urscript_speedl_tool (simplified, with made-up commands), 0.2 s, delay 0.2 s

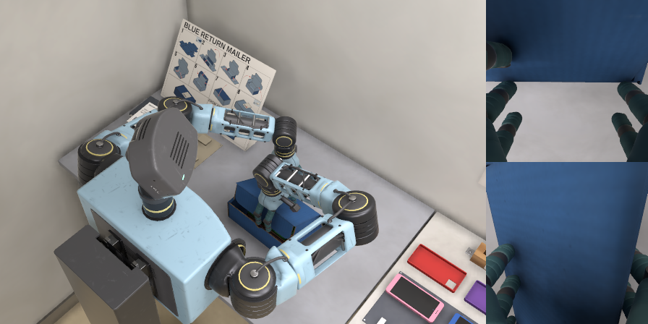R 94 1308 907, 12 99 12, -67 17 -73, 98, tips 18 -59 131, 19 56 132, -19 56 132, -19 -59 131. L 125 1320 1035, 6 100 4, -73 1 68, 98, tips 18 57 131, 19 -57 131, -19 -57 131, -19 57 131. Base. Camera 1410, 0 77 64, 100 0 0

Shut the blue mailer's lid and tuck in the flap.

right: speedl(in_tool([0.001, 0.086, -0.043, -0.11, 0.00, 0.00]), a=5)
right: rq_move(52)
right: set_thumb([0.000, 0.005, 0.000])
right: set_index([0.000, 0.006, -0.002])
right: set_middle([0.000, 0.005, 0.000])
right: set_ring([0.000, 0.000, 0.000])
left: speedl(in_tool([0.000, 0.000, 0.000, 0.00, 0.00, 0.00]), a=5)
left: rq_move(27)
left: set_thumb([0.000, 0.000, 0.000])
left: set_index([0.000, 0.000, 0.000])
left: set_middle([0.000, 0.000, 0.000])
left: set_ring([0.000, 0.000, 0.000])
set_base([0.000, 0.000, 0.00])
